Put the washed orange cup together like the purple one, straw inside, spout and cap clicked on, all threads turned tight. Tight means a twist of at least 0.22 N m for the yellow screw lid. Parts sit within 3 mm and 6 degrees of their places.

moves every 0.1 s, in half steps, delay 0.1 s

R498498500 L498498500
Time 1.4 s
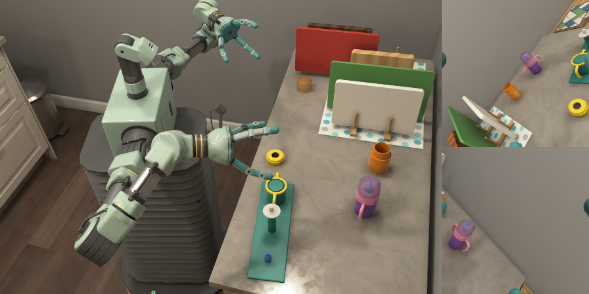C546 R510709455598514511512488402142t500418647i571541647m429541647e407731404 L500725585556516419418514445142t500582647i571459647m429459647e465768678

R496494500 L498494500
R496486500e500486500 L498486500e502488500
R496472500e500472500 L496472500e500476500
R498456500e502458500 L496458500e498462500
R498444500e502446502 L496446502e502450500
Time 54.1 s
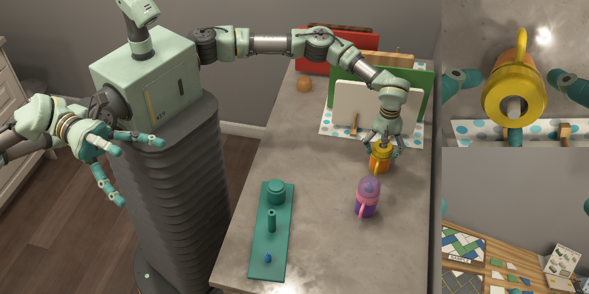C546 R442666404582514445446488417142t500418647i571541647m429541647e330689431 L607790522501600499403500476076t500545646i539476646m459476646e557717571

L500496500500382502500
L500498500498364502500
L500498500500358500500
L500498500500356500500
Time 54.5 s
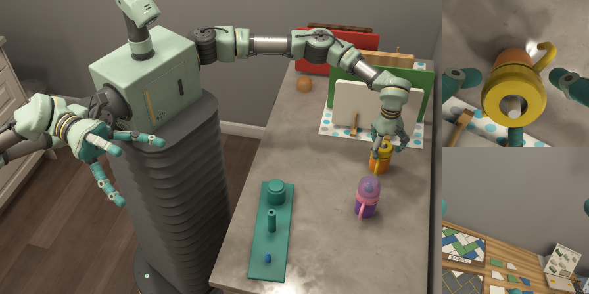C546 R442666404582514445446488417142t500418647i571541647m429541647e330689431 L608790521500600499442499419077t500546646i540477646m459477646e557718570

L502496502500356500500
L500498502498356500500
L500498502498356500500
L500498504498356502500
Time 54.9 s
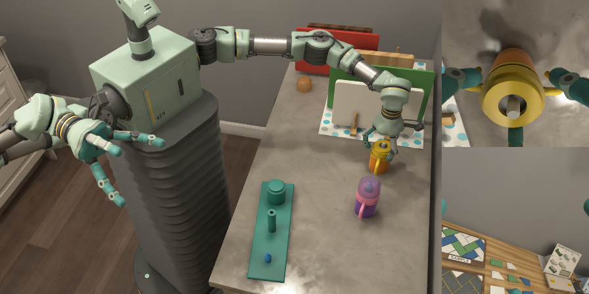C546 R442666404582514445446488417142t500418647i571541647m429541647e330689431 L608790521501600499526499403077t500546646i540477646m459477646e557719570

L500496504498356502500
L500496504500356502500
L498498504500356502500
L499498506500356500500
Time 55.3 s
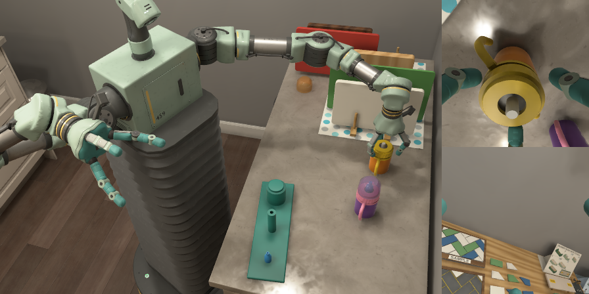C546 R442666404582514445446488417142t500418647i571541647m429541647e330689431 L609790522500600499591499459077t500546646i540477646m459477646e557721570

L497498506500356500500
L497496506500356500500
L496498504498356502500
L494498505498356502500e498520496
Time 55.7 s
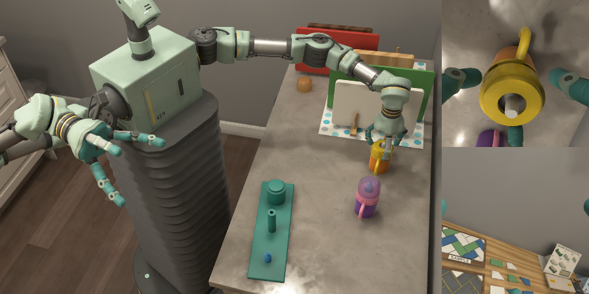C546 R442666404582514445446488417142t500418647i571541647m429541647e330689431 L609790522501600499590500545077t500546646i540477646m459477646e557722571

L494498505498356502500
L494498505500356502500
L494498503500356500500
L494498501500356500500
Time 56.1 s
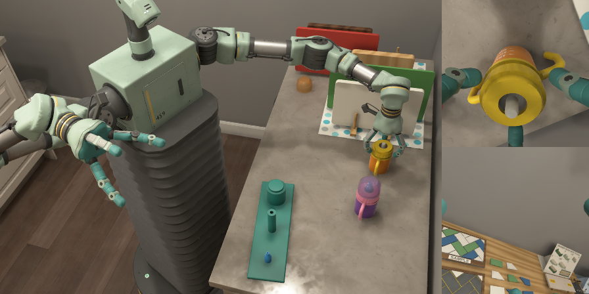C546 R442666404582514445446488417142t500418647i571541647m429541647e330689431 L608790523500600499522501598077t500546646i540477646m459477646e556725571

L494496501498360500500t500496500i497503500m504502500
L496496502498380502500t500495500i496503500
L496498502498408502500m504502500
L496498500500446500500t500496500i496502500m504502500
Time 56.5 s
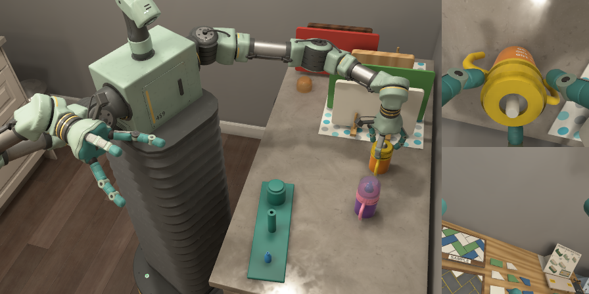C546 R442666404582514445446488417142t500418647i571541647m429541647e330689431 L608790523500600499445501583070t500542646i537479646m462478646e556728572

L496498500500476500500t500496500i496502500m504502500
Lt500496500i496502500m504502500
Lt500496500i500499500m500499500
L498498502500500500500t500496500
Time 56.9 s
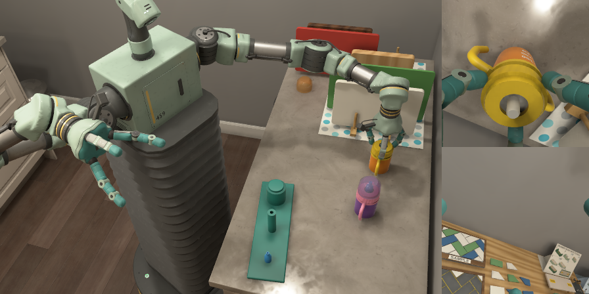C546 R442666404582514445446488417142t500418647i571541647m429541647e330689431 L607790522500600499432501573064t500538646i535480647m464480646e556729572

Lt500491498i487507497m513507497
Lt500482494i473516490m527516491
L498498502500504500500t500474490i465521483m536521484
L498502502500524500500m535520484
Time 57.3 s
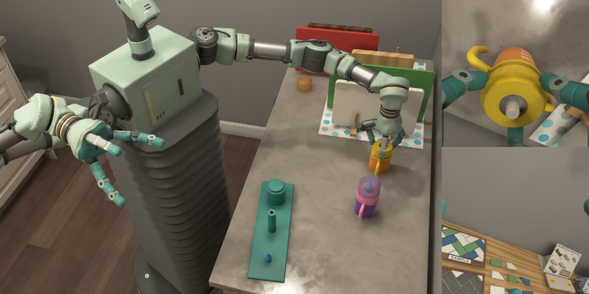C546 R442666404582514445446488417142t500418647i571541647m429541647e330689431 L607790522500600499432501573060t500536646i533481646m466480646e556729572

L498508502500548498500m534519484
L498514502500574498500i466518484
L498518502500592500500
L500522502502604500500
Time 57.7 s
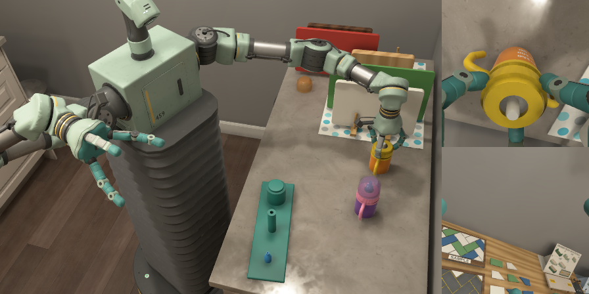C546 R441666404582514445446488417142t500418647i571541647m429541647e330688431 L607790523501600499457502590059t500535646i533481646m465481646e556728572

L500526502502608500500
L500528502502608500500
L500528502502608500500
L500530502502608500500
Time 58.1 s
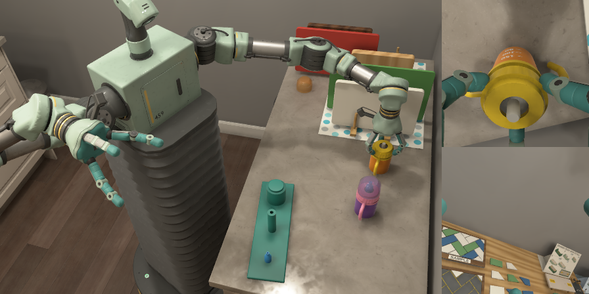C546 R441666404582514445446488417142t500418647i571541647m429541647e330688431 L608791523501600499520501598059t500535646i532481645m465482646e556727571

L500530502502610500500
L500530502502610502500
L500530500502610502500
L500530500502610502500
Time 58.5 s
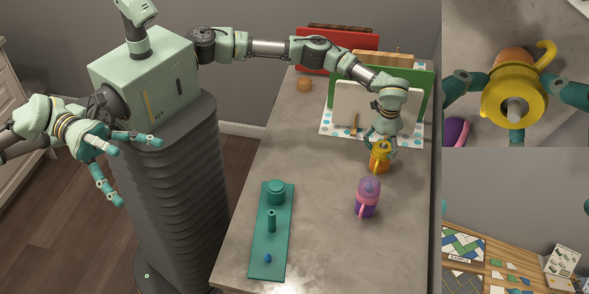C546 R441666404582514445446488417142t500418647i571541647m429541647e330688431 L608791523501600499576500565059t500536646i532481645m465482646e556725570

L500530500502608500500
L498530500502608500500
L498530500502610500500
L496528500502610500500
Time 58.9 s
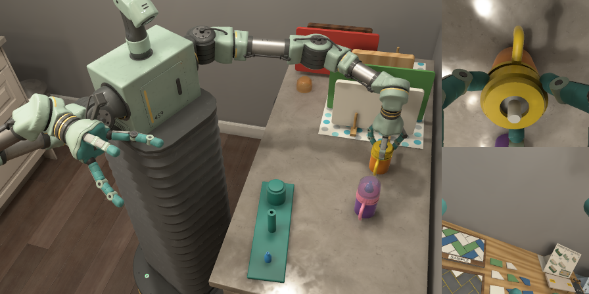C546 R441666404582514445446488417142t500418647i571541647m429541647e330688431 L608791522501600499600499506059t500536646i533482645m466482645e556723569

L496528500502610500500
L496528500502608500500
L496528500502608500500
L496528500502608500500
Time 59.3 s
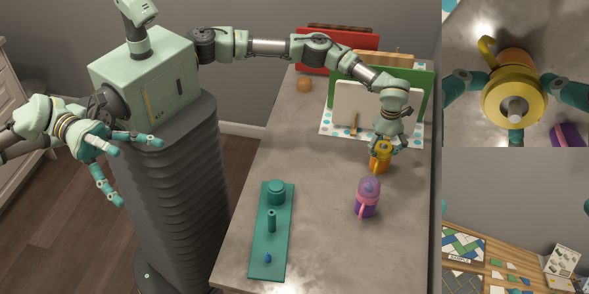C546 R441666404582514445446488417142t500418647i571541647m429541647e330688431 L608791522501600499583498444059t500536646i533482645m466482645e556722569

L496528500502608500500
L494526501502596502500
L494526503500582502500
L494528503500568502500
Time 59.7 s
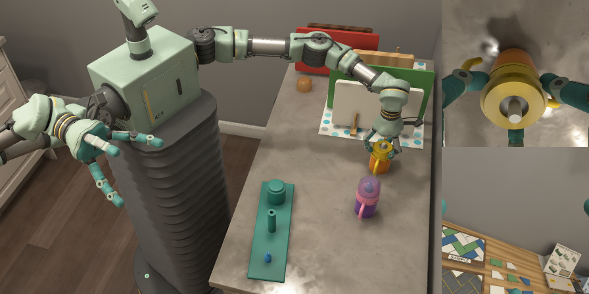C546 R441666404582514445446488417142t500418647i571541647m429541647e330688431 L608791521501600499535499406059t500536646i533482645m466481645e557721569

L494528503500558500500
L494528503502554500500
L494526503502552500500
L496526502500554502500
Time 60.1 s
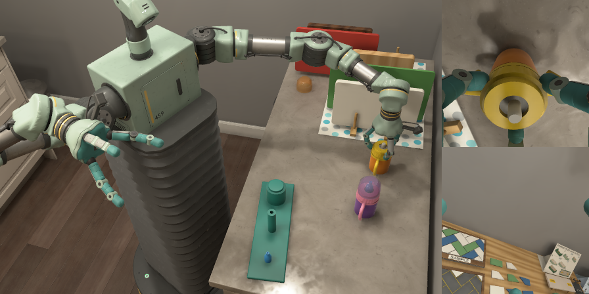C546 R441666404582514445446488417142t500418647i571541647m429541647e330688431 L608791521501600499500499400059t500535645i533481645m466481645e557720569

L496528504500552502500
L496528504500552502500
L494528505502552500500
L494528505502554500500
